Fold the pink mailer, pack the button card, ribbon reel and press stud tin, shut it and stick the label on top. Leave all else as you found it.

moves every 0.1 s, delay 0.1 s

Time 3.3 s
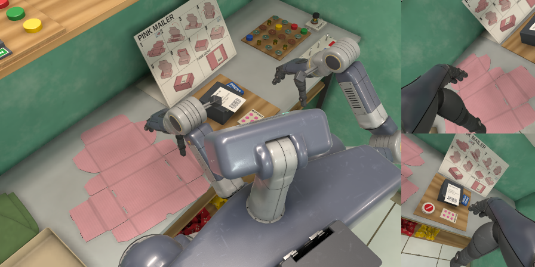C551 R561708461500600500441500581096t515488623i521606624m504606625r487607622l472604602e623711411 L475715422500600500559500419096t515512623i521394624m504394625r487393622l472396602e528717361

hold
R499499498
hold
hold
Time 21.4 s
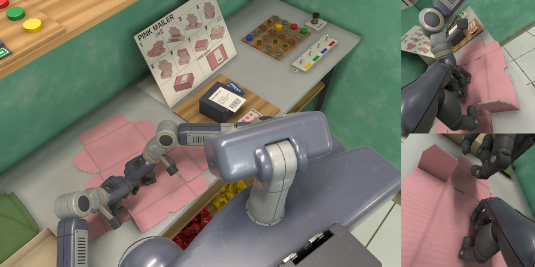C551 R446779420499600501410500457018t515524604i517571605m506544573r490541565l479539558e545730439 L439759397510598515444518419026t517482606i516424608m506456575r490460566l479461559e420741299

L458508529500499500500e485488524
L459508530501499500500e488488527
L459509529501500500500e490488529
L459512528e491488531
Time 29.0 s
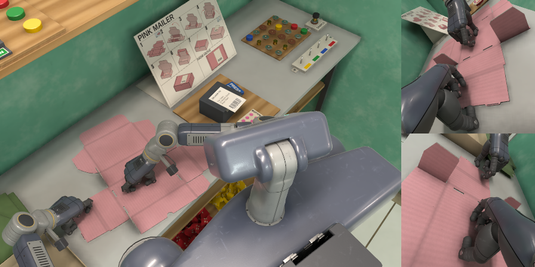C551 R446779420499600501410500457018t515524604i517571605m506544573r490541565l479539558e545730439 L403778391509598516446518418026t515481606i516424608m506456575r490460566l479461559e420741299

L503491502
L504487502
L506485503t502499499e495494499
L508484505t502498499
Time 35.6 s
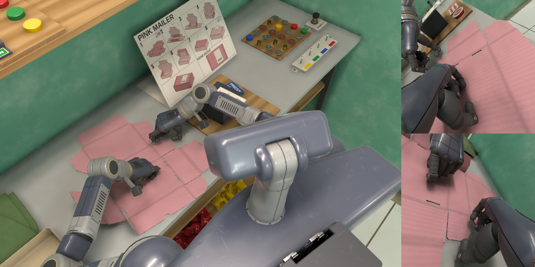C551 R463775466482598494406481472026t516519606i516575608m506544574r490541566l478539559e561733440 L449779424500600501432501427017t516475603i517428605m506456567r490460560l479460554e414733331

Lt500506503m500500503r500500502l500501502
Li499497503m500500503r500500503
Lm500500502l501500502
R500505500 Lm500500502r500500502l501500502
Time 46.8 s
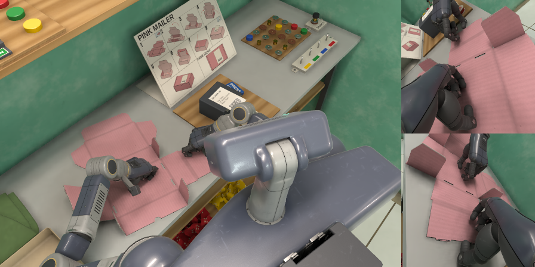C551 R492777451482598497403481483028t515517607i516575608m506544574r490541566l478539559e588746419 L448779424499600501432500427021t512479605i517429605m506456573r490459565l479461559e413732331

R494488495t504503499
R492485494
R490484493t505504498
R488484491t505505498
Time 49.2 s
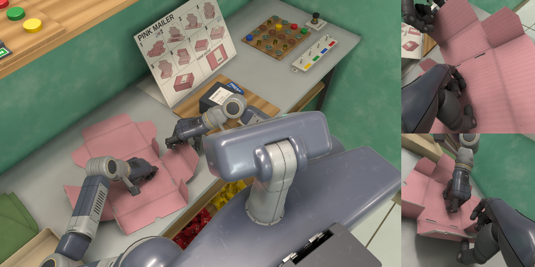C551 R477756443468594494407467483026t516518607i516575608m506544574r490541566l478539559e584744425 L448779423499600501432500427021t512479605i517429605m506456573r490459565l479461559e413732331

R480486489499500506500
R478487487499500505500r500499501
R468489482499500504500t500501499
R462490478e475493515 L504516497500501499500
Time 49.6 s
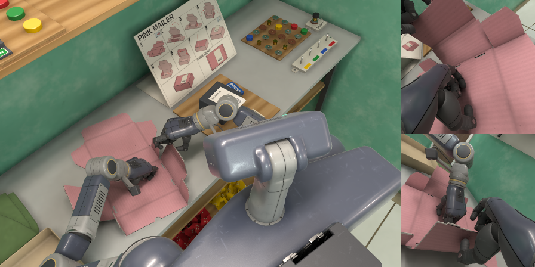C551 R467749437460592493410460484026t516518606i516575608m506544574r490540566l478539559e579744426 L448779423499600501432500427021t512479605i517429605m506456573r490459565l479461559e413732331

R480480489501500496500e481478525 L504516496503502502500
R500470504503500490500t501500500 L504516496507503506500
R496479519504498491500 L505516496509504509500
R481497528506496494500 L505516495510505509500
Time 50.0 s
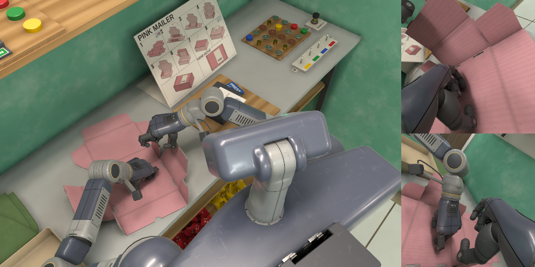C551 R460740434468595495407468482025t517519606i516575608m506544574r490540567l478539559e570735437 L448779424491599509430500429021t513479605i517429605m506456573r490459565l479461559e413733329

R474511533506494498500t500500501 L504516495510505508500
R474519534506494501500 L504516495509505509500
R476522534507494502500t499500500e478496502 L504517496509504509500
R477524534507494502500e477495502 L503516496509504508500
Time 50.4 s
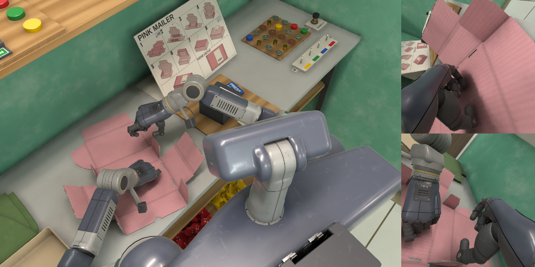C551 R449745449471596501408473471025t517519607i516575608m506544574r490540567l478539559e559729442 L448779424478594526426501433022t513479605i517428605m506456573r490459565l479461559e414736323

R479529530505495502500e476499499 L503516496505503505500
R482532525504497501500 L502517497500502502500
R491521515503498501500
R498508505
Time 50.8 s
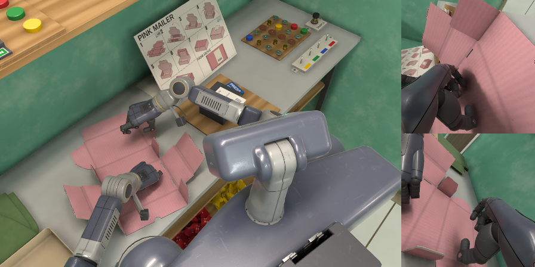C551 R440757461469595506411473463025t516519606i516575608m506544574r490540567l478539559e549727442 L448779424473590534424501435022t513479605i517428605m506456573r490459565l479461559e416738319

hold
hold
R498520503
R497538506
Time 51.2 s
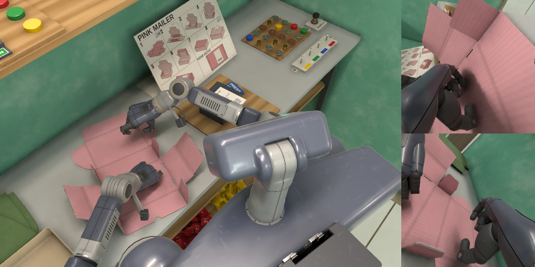C551 R440759462468595507412473462025t516519606i516575608m506544574r490540567l478539559e548728441 L448779424473590534424501435022t513479605i517427605m506456573r490459565l479461559e416738319

R498529504
hold
hold
R501500501
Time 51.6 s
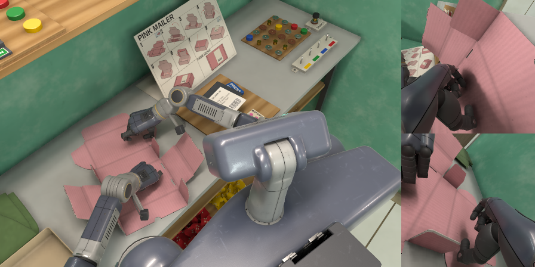C551 R439768463468595506411473462025t516519606i516575608m506544574r490540567l478539559e546732438 L448779424473590534424501435022t512479605i517427605m506456573r490459565l479461559e416738319

R501502501
R501510499
R503517497
R504512493
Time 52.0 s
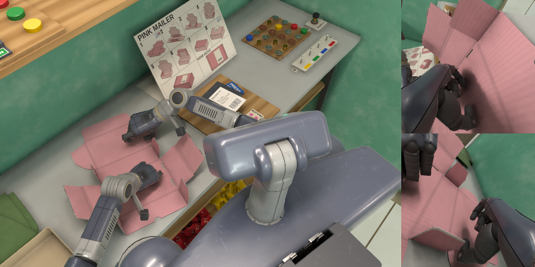C551 R440771462468595506411473462025t516519606i516575608m506544574r490540567l478539559e546733438 L448779424473590534424501435022t512479605i517427605m506456573r490459565l479461559e416738319

R505502491e510503499
R505494492501500500500
R504491494502500500500
R504488492502500501500t502499501
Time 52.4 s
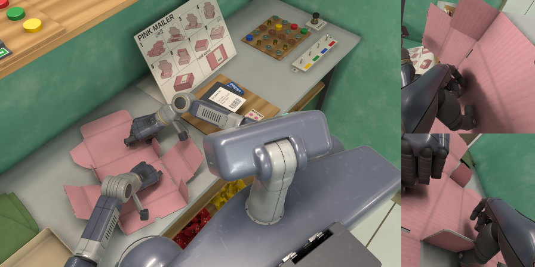C551 R442772459468595508411473462025t514519606i516575608m506544574r490540567l478539559e549735437 L448779424473590534424501435022t512479605i517427605m506456573r490459565l479461559e416738319

R506486490502500501500t503499501
R508484486503500501500t504499501
R510483481504500501500t506499500
R512486476504501501500
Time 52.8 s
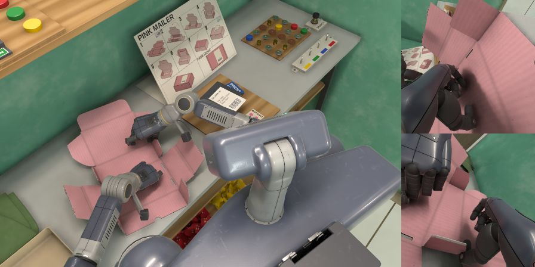C551 R444765455466593512412473460025t512519607i516575608m506544574r490540567l478539559e554735437 L448779424473590534424501435022t512479605i517427605m506456573r490459565l479461559e416738319

R514491474504501501500t507499500e521507495
R515497472504500501500t508498500e521510492
R515502473502500501500t508498500e518512489
R510505481496500499500t508498500e510508493
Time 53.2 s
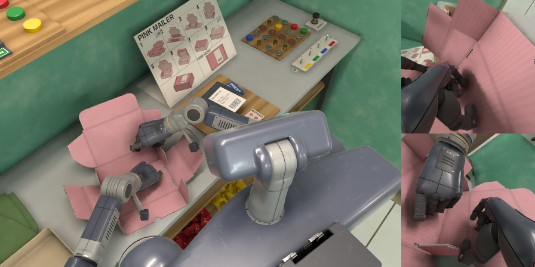C551 R450760445464591519413474458025t514519606i516575608m506544574r490540567l478539559e562738435 L448779424473590534424501435022t512479605i517427605m506456573r490459565l479461559e416738319

R505507491491501497500
R502508497488501496500t507498501
R502509498487500495500t507498501
R502510498487500495500
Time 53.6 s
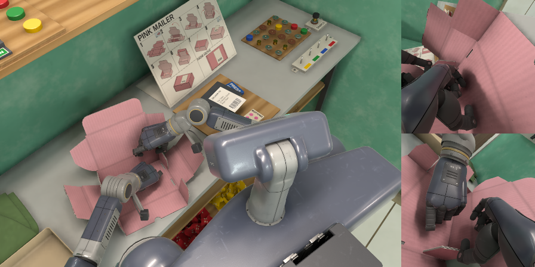C551 R452760441468594508412473462025t516519606i516575608m506544574r490540567l479539559e564739435 L448779424473590534424501435022t512479605i517427605m506456573r490459565l479461559e416738319

R501511499487501496500
R500512500487501496500l501499501
R500512501489500497500t506497501
R497506505499500500500
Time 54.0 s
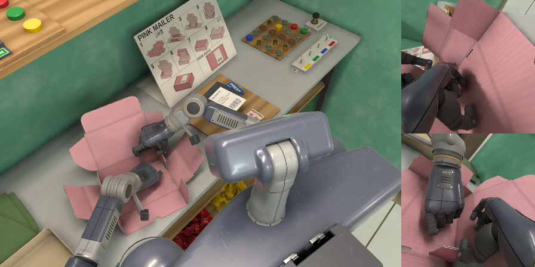C551 R453760440474596493410473466024t518520606i516575608m506544574r490540567l479539560e561737436 L448779424473590534424501435022t512479605i517427605m506456573r490459565l479461559e416738319

R496498508509501504500
R501485499512501506500t503496501l499500500e511499500
R508474485511500506500e516498501 L501516498497501500500
R517478471505500503500t497500500e518503496 L501516498493501496500
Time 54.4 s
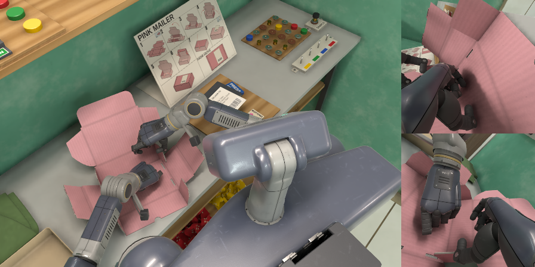C551 R453755440470595506411474462028t522516607i516575608m506544574r490540567l479538560e562736437 L448779424473590533424501435022t512479605i517427605m506456573r490459565l479461559e416738319

R523490460497500500500t495502499l500501500e519510490 L500516498488501492500
R526498456494500498500t495502499e519513486 L500516499486501490500
R526501456493500497500e517514485 L500516499486500490500
R525502456492500497500e516514484 L500516499486500490500
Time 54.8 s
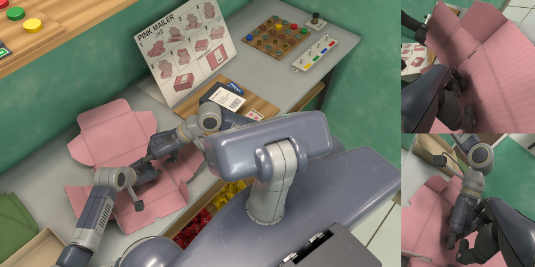C551 R463751422470595503411473463026t517518606i516575608m506544574r490540567l479539560e570739434 L448779423485597519424501435022t513479605i517428605m506456573r490459565l479461559e414735325

R525504456492500497500e516515481 L500516499487501490500
R524512459493500497500e517518475 L500516499487501490500
R521523465494500497500e519520468 L500516499487500489500
R514537477e520520464 L500516499487500489500
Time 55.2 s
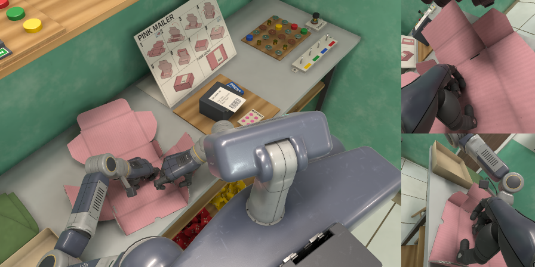C551 R474755403473596493410472467026t516518606i516575608m506544574r490540567l479539560e578746424 L448779423499600500423499436022t513479605i517428605m506456573r490459565l479461559e413731333

R507543488e518515468 L500517499488500489500
R502529496499499500500 L501517499493500493500
R500510499
L502517497499500497500
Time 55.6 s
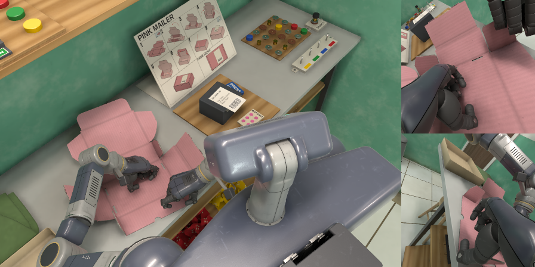C551 R477768398474596491410472467026t516518606i516575608m506544574r490540567l479539560e585753411 L448779423509599488423499436022t514479605i517427606m506456573r490459565l479461559e414729339

hold
hold
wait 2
R500501502
R500502502
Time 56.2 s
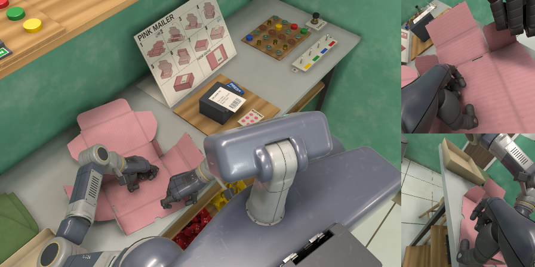C551 R477768398474596491410472467026t516518606i516575608m506544574r490540567l479539560e585753411 L448779423510599487424499436022t515479605i517427606m506456573r490459565l479461559e414729340

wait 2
R500500501
hold
R499506501
R498515502
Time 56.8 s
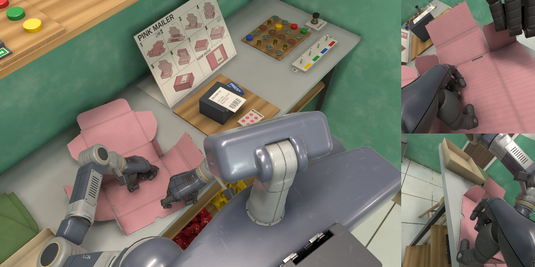C551 R477769398474596491410472467026t516518606i516575608m506544574r490540567l479539560e585753411 L448779423510599487424499436022t515479605i517427606m506456573r490459565l479461559e414729340

R497515505
R495507509
R495498509
R496492507t501500500
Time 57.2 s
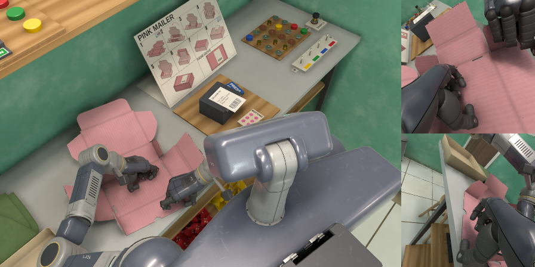C551 R476773400474596491410472467026t516518606i516575608m506544574r490540567l479539560e585753411 L448779423510599487424499436022t515479605i517427606m506456573r490459565l479461559e414729340

R496489508500501500500t499501500
R495487509
R494485512t497501500
R492484517t496501500
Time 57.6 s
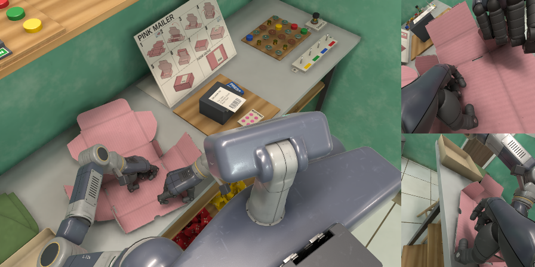C551 R474769403474596491409472468026t519518607i516575608m506544574r490540567l479539560e582752414 L448779423510599487424499436022t515479605i517427606m506456573r490459565l479461559e414729340

R488485522t495501500
R486487527t494501500
R484493531t493501500
R482500533t492501500
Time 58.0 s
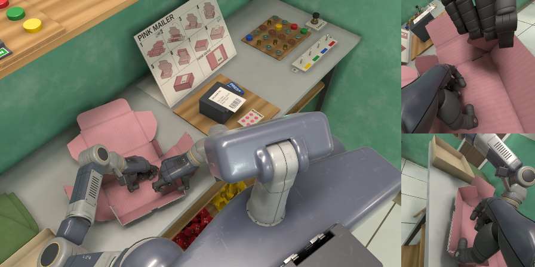C551 R470762410474596491409473468026t521518606i516575608m506544574r490540567l479539560e577748423 L448779423510599488424499435022t514478605i517427606m506456573r490459565l479461559e414729340

R486498526t492501500
R495487510t493500500
R502476498
R504471494t500499500e499487512
